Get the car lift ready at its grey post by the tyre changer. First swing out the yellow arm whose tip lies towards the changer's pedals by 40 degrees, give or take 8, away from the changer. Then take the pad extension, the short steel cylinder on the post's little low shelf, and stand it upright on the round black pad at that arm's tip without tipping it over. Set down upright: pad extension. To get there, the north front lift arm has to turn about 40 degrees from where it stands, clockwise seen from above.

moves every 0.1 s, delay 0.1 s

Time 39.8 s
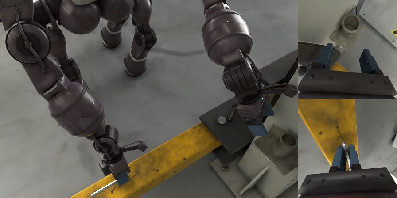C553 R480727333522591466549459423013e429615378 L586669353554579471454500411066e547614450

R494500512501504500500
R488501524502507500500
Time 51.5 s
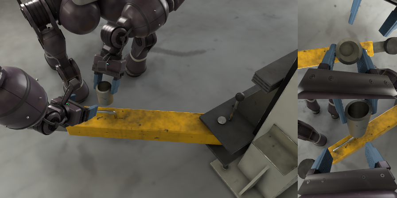C553 R450684382539558571588500452080e417572339 L465681394479582447407500537051e536626478

L480500509499507501500e496500496
L490499505499504501500e498500498
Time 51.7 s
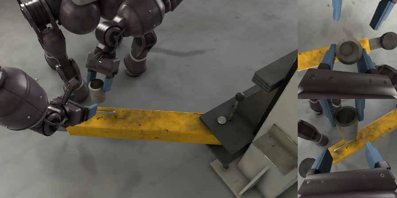C553 R450683382538558573589500454080e417572339 L459681396475582449410500544051e534626477

hold
R500500500
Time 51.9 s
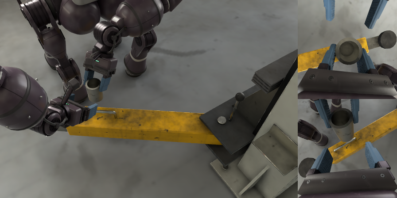C553 R450683382538558573589500454080e417572339 L457681397473582449411500546051e534626476

L500498500500500500500
L500498500
R500500500500500500494
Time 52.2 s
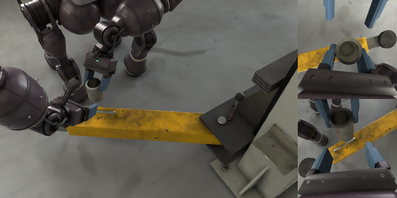C553 R450683382538558572589500454080e417572339 L457681397473582449411500546051e534626476

R502501505
R505503512e494507503
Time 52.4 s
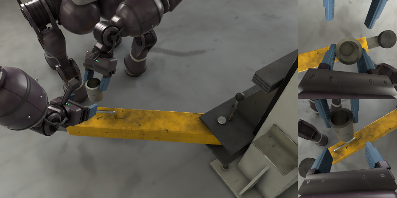C553 R450683382538558572589500454080e417572339 L457681397473582449411500546051e534626476

R509505519e491511505
R510506521e492513506
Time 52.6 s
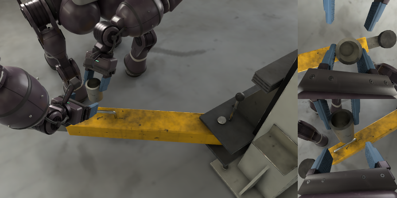C553 R450684383538558573589500454080e416573339 L457681397473582449411500546051e534626476

R511505523
R510505522
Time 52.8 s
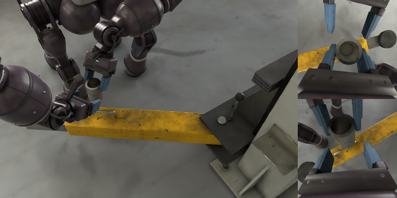C553 R452685387537558573589500454074e415575341 L457681397473582449411500546051e534626476

R509504518
R507503514
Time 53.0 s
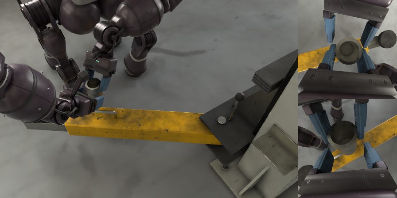C553 R454686392537558573589500454074e415577342 L457681397473582449411500546051e534626476

R503502508
R501501503
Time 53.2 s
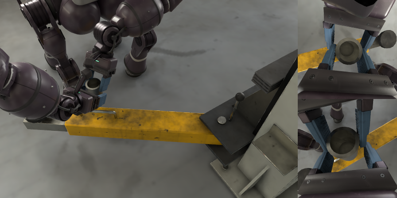C553 R456687396538558573589500454074e416579342 L457681397473582449411500546051e534626476

hold
R501500500500500500460
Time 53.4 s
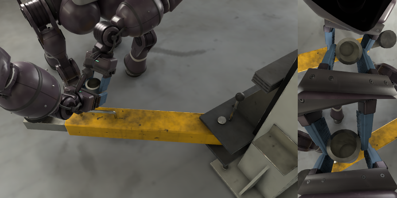C553 R456687397538558573589500454074e416579343 L457681397473582449411500546051e534626476

R500500500500500500460
R500500500500500500460
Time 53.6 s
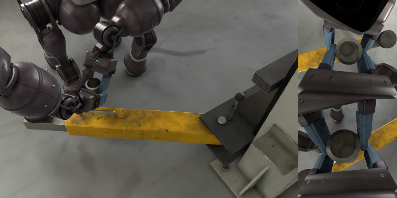C553 R457687397538558573589500454074e416579343 L457681397473582449411500546051e534626476

hold
R500500500500500500460
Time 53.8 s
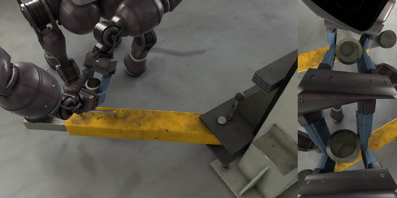C553 R456687397538558573589500454055e416579343 L457681397473582449411500546051e534626476

R500500500500500500490
R500500500500500500490
R500499500500500500490
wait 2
R500500500
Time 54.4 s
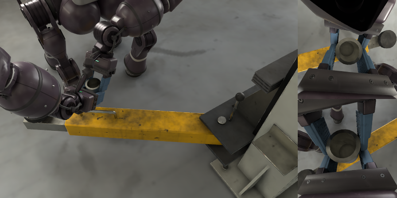C553 R456687397538558572589500454051e416579343 L457681397473582449411500546051e534626476

hold
hold
L500500500500500500521
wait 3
